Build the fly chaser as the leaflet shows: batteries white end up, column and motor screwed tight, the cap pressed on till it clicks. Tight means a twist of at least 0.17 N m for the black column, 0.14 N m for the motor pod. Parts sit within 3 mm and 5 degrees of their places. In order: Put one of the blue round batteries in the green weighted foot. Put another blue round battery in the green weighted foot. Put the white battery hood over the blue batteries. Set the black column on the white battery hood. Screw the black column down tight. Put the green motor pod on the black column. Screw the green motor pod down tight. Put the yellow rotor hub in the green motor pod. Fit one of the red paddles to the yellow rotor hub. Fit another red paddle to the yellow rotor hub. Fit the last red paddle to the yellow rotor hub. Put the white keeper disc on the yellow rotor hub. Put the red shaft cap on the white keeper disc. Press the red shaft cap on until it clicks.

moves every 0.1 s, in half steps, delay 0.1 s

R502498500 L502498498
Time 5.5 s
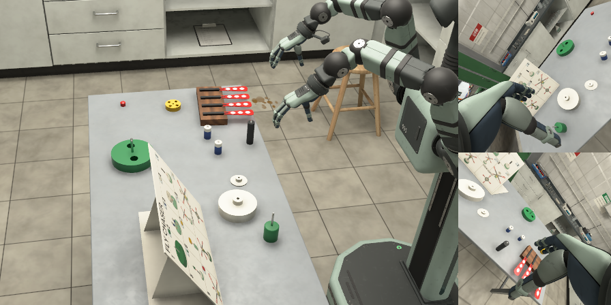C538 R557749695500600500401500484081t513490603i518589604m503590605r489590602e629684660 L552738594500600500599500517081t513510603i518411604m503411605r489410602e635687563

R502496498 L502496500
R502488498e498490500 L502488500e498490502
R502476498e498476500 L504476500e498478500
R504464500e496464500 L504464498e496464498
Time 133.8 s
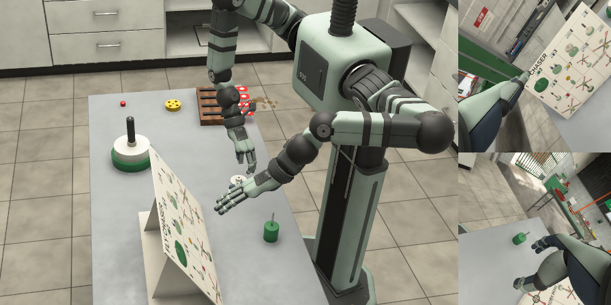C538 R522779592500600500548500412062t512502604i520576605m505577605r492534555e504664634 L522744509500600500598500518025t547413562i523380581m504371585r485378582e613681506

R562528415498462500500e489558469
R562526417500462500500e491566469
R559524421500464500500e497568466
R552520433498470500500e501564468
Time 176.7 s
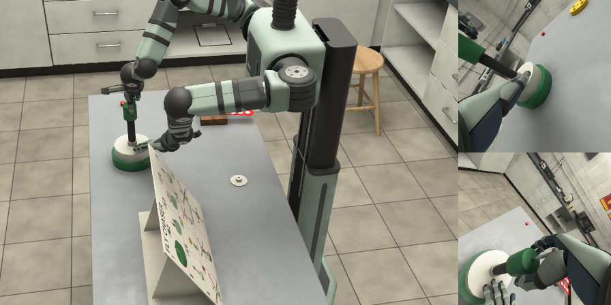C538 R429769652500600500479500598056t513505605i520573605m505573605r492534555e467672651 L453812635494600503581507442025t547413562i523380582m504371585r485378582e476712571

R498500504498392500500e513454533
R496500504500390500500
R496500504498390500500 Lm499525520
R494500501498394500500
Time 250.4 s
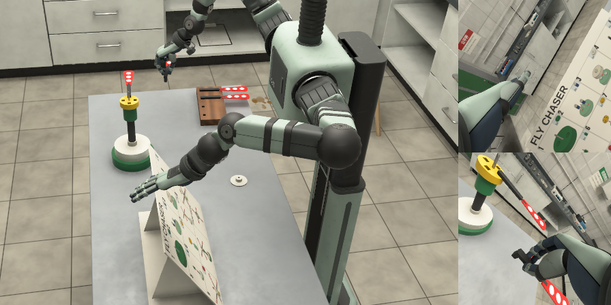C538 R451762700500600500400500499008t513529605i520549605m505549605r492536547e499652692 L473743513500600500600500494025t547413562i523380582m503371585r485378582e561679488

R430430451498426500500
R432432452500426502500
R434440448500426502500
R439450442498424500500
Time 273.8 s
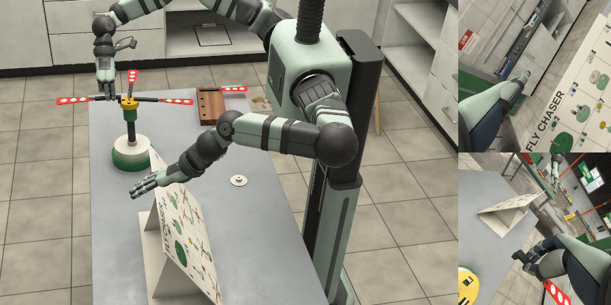C538 R419745629500600500509501400008t513529605i520549606m505550605r492535547e474673674 L472744517500600501600500494025t547413562i523380582m503371585r485378582e559679494

B500455499
Rt502511496i498492497m500494497r499501500 B500467500
B500484500
R508494481
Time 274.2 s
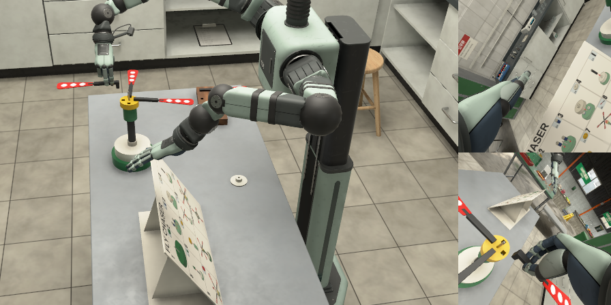C538 R414746653500600499508499400008t513529605i520549605m506549605r491536547e471673691 L467743540500600499600500494025t547413562i523380582m503371585r485378582e556679511

hold
hold
hold
hold
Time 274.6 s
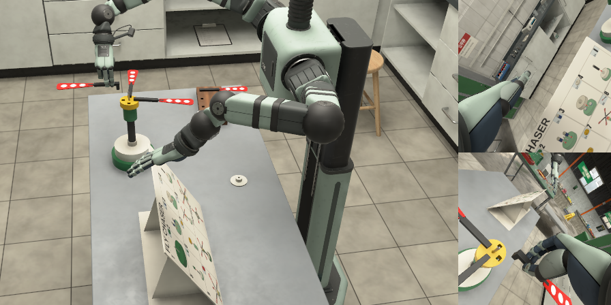C538 R415745649500600500508500400008t513529604i520548605m506549605r491536547e471672692 L468744536500600500600500494025t547413562i523380582m503371585r485378582e556680512

hold
hold
hold
hold
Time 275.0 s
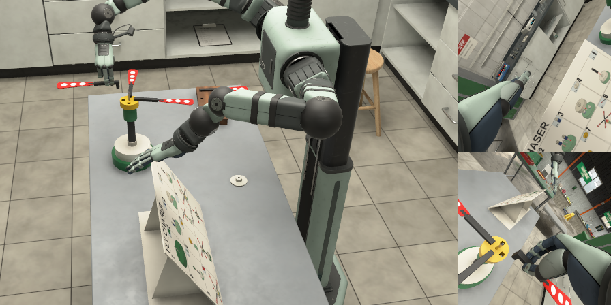C538 R414745651500600499508499400008t513529604i520548605m506549605r491536547e471673692 L468743538500600500600500494025t547413562i523380582m503371585r485378582e555679512

hold
hold
R503500506
R504502504
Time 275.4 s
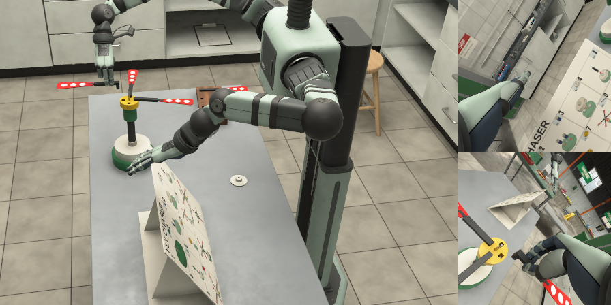C538 R414745650500600500508500400008t513529604i520548605m506549605r491536547e471673692 L468743537500600500600500494025t547413562i523380582m503371585r485378582e555679512

R504502504
R504504504500502500500
R504506504
R504510504
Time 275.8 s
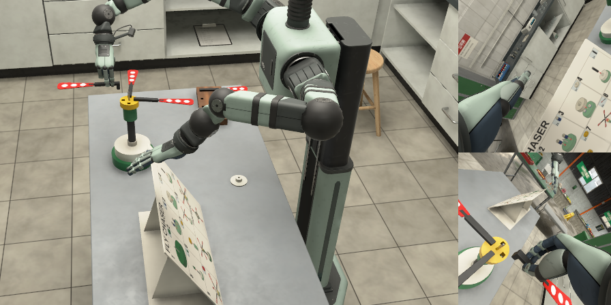C538 R415746651500600500507500400008t513529604i520548605m506549605r491536547e471673692 L468743537500600500600500494025t547413562i523380582m503371585r485378582e555679512

R504514504
R504516504
R504518502
R504518502
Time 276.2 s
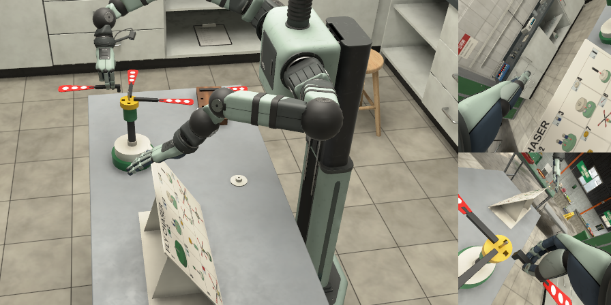C538 R415749651500600500507500400008t513529604i520548605m506549605r491536547e470674692 L468743537500600500600500494025t547413562i523380582m503371585r485378582e555679512

R504516502
R504510502
R502506500
R502502500
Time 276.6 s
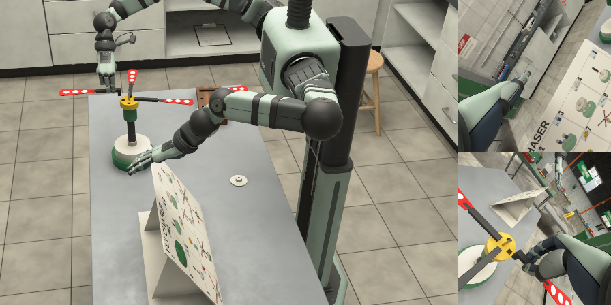C538 R415752651500600500507500400008t513529604i520548605m506549605r491536547e470675691 L468743537500600500600500494025t547413562i523380582m503371585r485378582e555679512

Ri499494498
hold
hold
hold
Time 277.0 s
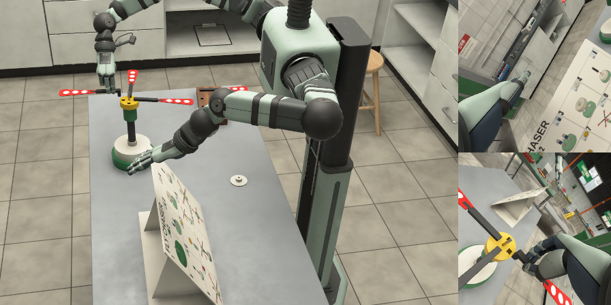C538 R415753651500600500507500400008t513529604i520548605m506549605r491536547e469676691 L468743537500600500600500494025t547413562i523380582m503371585r485378582e555679512

R504498502
R504498504
R504498504
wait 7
R506496503
R510494501498502502500
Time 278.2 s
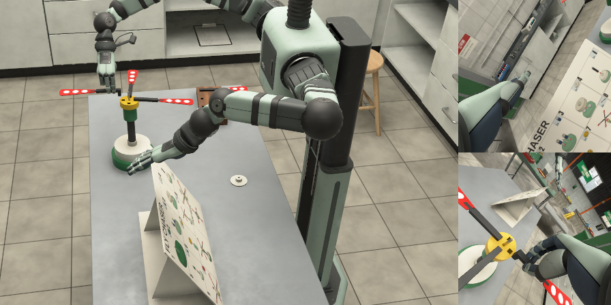C538 R415753652500600500507500400008t513529604i520548605m506549605r491536547e469675691 L468743537500600500600500494025t547413562i523380582m503371585r485378582e555679512

R514490497496502504500
R516488497493502505500
R516490497493504505500
R514496499495504506500
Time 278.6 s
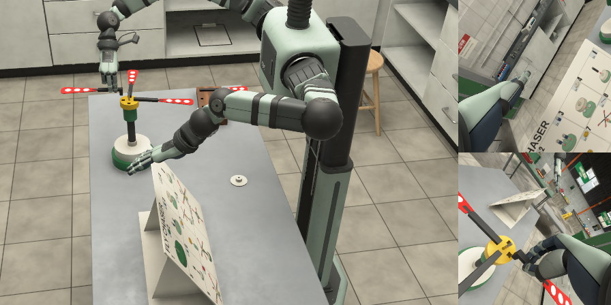C538 R417751651498600497506497400008t513529604i520548605m506549605r491536547e471672691 L468743537500600500600500494025t547413562i523380582m503371585r485378582e555679512

R508504499
R504508500
R502508500
R502506502
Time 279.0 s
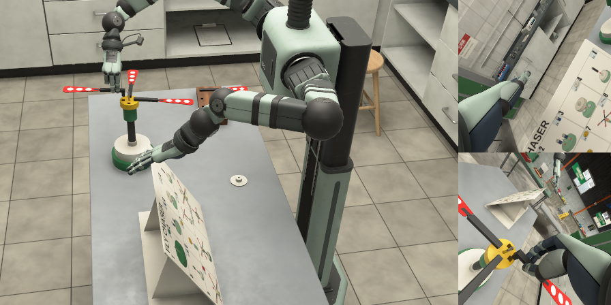C538 R418752650495600495505495400008t513529604i520548605m506549605r491536547e472669691 L468743537500600500600500494025t547413562i523380582m503371585r485378582e555679512

hold
hold
hold
hold
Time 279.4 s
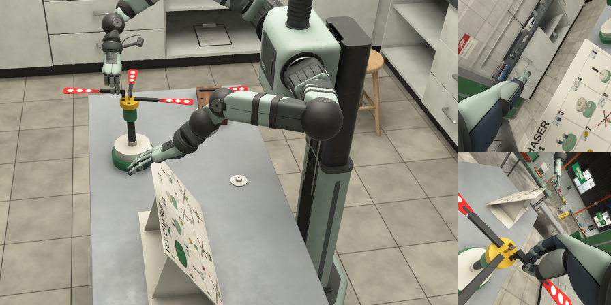C538 R418753650495600495505495400008t513529604i520548605m506549605r491536547e472670691 L468743537500600500600500494025t547413562i523380582m503371585r485378582e555679512

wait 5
R502500502
R502502502
R502506502
R500508500
R500508500
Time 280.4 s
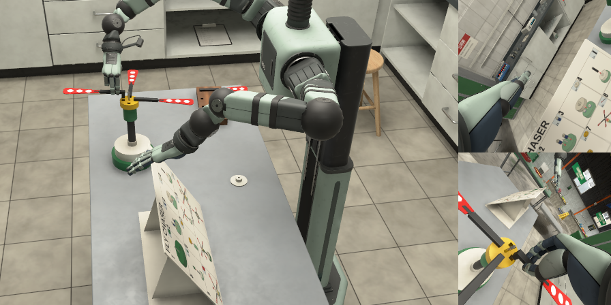C538 R418753650495600495505495400008t513529604i520548605m506549605r491536547e472670691 L468743537500600500600500494025t547413562i523380582m503371585r485378582e555679512

R502508500
R504508502
R504508502
R502506502
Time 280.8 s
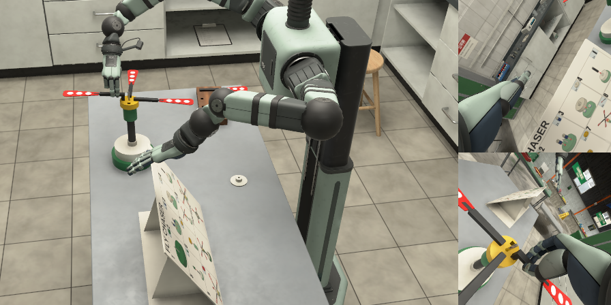C538 R418755650495600495505495400008t513529604i520548605m506549605r491536547e471672690 L468743537500600500600500494025t547413562i523380582m503371585r485378582e555679512

hold
hold
hold
hold
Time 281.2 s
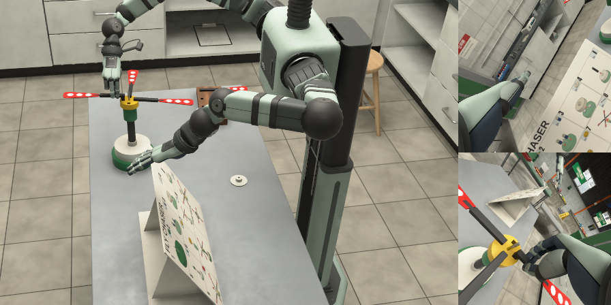C538 R418756650495600495505495400008t513529604i520548605m506549605r491536547e471673690 L468743537500600500600500494025t547413562i523380582m503371585r485378582e555679512

hold
R504500502
R502502502
R502506500
R502508500
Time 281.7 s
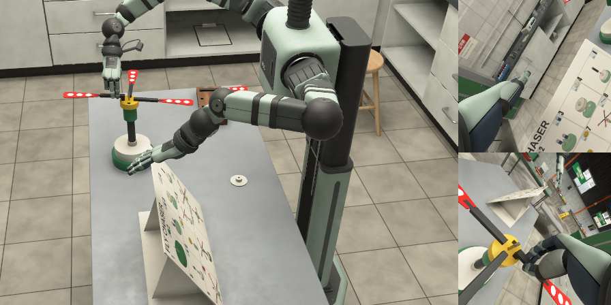C538 R418757650495600495505495400008t513529604i520548605m506549605r491536547e471673690 L468743537500600500600500494025t547413562i523380582m503371585r485378582e555679512

R502508502
R502508502
R502506502
R504504500
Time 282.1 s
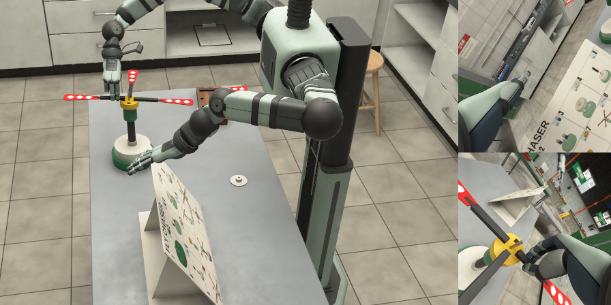C538 R418759650495600495505495400008t513529604i520548605m506549605r491536547e470674690 L468743537500600500600500494025t547413562i523380582m503371585r485378582e555679512

hold
R502500502
Rt501511497m499494497
hold
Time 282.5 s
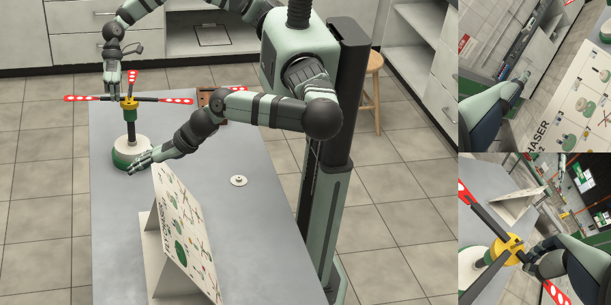C538 R418759650495600495505496400008t513529604i520548605m506549605r491536547e470674690 L468743537500600500600500494025t547413562i523380582m503371585r485378582e555679512

hold
R504498504500504500500
R503498506500510500500
R503498508500520500500
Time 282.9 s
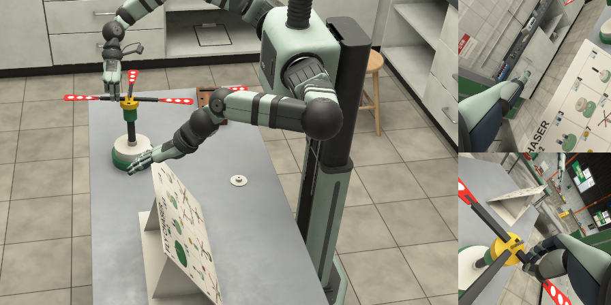C538 R418759650495600495503496400008t513528605i520548605m505549604r491536547e470674690 L468743537500600500600500494025t547413562i523380582m503371585r485378582e555679512

R505498512500530500500
R507498517500542500500
R508498519500550500500
R510498521500556500500
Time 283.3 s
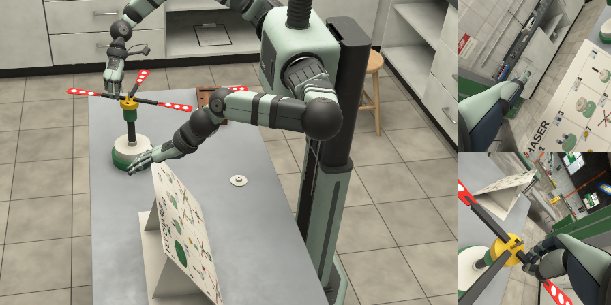C538 R418759653495600496478495403008t513528605i520548605m505549604r491536547e473668690 L468743537500600500600500494025t547413562i523380582m503371585r485378582e555679512

R512500521500560500500
R516500520500562500500
R518498518500562500500
R521498514500562500500
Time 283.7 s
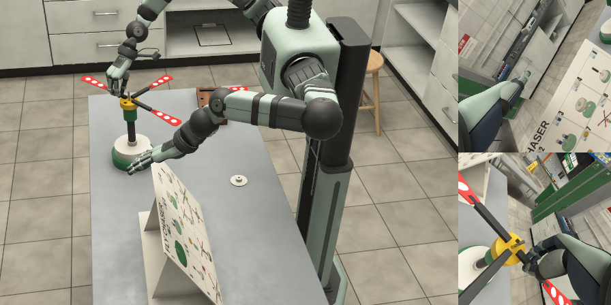C538 R420759657493600499439495421008t513528605i520548605m505549604r491536547e478660688 L468743537500600500600500494025t547413562i523380582m503371585r485378582e555679512

R521500512500560500500
R523500510500558500500
R523500508500556500500
R520500504502546500500m500496498
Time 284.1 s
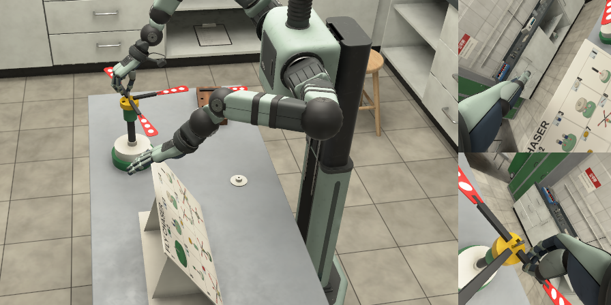C538 R424759660493600502412495454008t513528605i520549606m505548604r491536547e483653682 L468743537500600500600500494025t547413562i523380582m503371585r485378582e555679512

R516498501500536500500
R512500501500526498500
R508500499500516498500
hold
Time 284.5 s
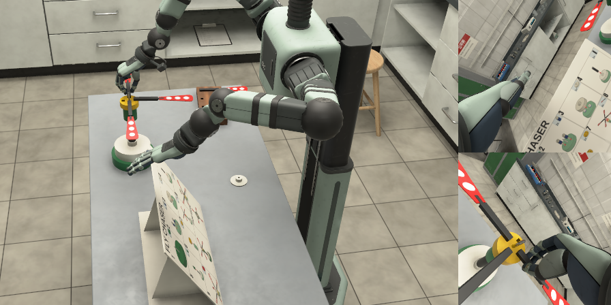C538 R426759661494600504403495476008t513528605i520549606m506548604r491536547e487651674 L468743537500600500600500494025t547413562i523380582m503371585r485378582e555679512

R504500498500502500500
hold
hold
Rt500509498i499494498m499497499
Rt500503499i500498499m500499499
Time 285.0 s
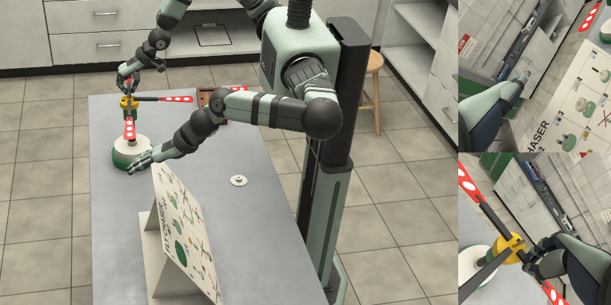C538 R427759661494600504402495479008t513529605i520549606m506548604r491536547e487651673 L468743537500600500600500494025t547413562i523380582m503371585r485378582e555679512

R502498498t500499500i500501500m500501500
hold
Rt500499500i500501500m500501500
Ri500501500m500501500
